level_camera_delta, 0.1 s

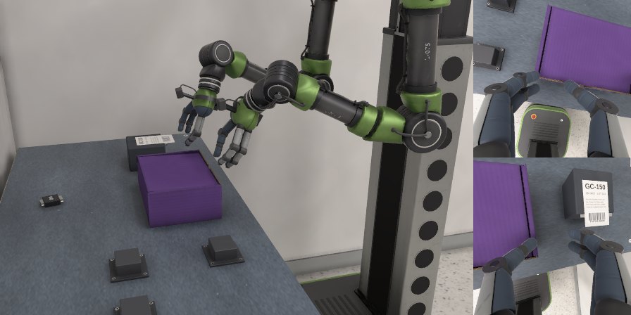R -141 462 1392, -45 88 16, -23 -29 93, 48, tips 0 -33 145, 12 32 147, -12 33 146. L -35 444 1170, -48 87 -13, -37 -6 93, 38, tips 0 28 145, 12 -28 146, -12 -27 147. Base. Camera 594, 0 36 93, 100 0 0

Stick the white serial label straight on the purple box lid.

R495499529520462513495t500502500i500498500m500498500 L478498479505498486493t500497500i500502500m500503500 B500500500
